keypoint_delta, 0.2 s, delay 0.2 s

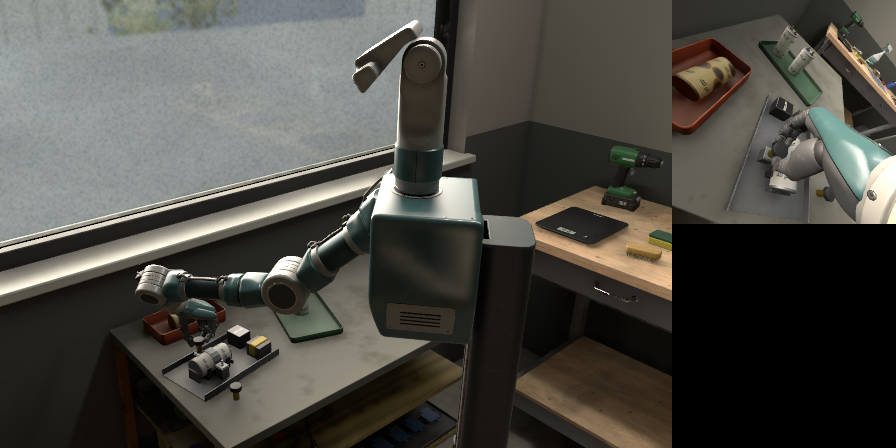R -328 901 1374, 0 100 1, 74 -1 67, 21, tips 15 28 125, 24 64 126, 7 64 125, -10 43 56, -22 42 51. Base. Camera 1800, 0 39 92, 100 -1 0

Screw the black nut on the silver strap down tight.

R499497500503499487495499510t500497500i499504500m500504500r499500500l500500500 B500500500
